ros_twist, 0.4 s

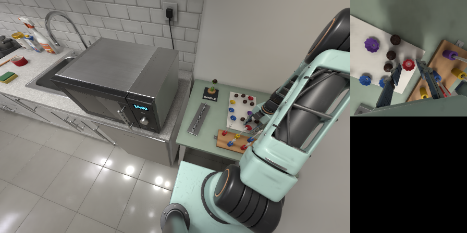R 463 -187 34, -1 0 -100, -77 -64 1, 50. Camera -14 155 722, 51 15 -85, 29 -96 0

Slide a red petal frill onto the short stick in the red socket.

twist: {linear: {x: 0.001, y: -0.001, z: 0.001}, angular: {x: 0.00, y: 0.00, z: 0.00}}
gripper: {position: 0.036}
